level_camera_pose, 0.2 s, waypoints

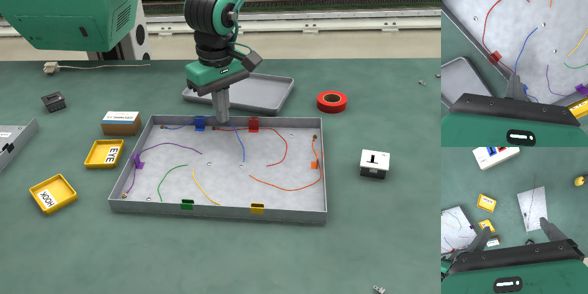R -450 271 576, 0 100 0, -97 0 25, 110. L -34 449 680, 1 100 -1, -84 0 -55, 0. Camera 490, -5 61 79, 100 8 0
R387568394500600500403500525110 L491612420501600499416500445000

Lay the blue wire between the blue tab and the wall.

L492616418500600499421499439000
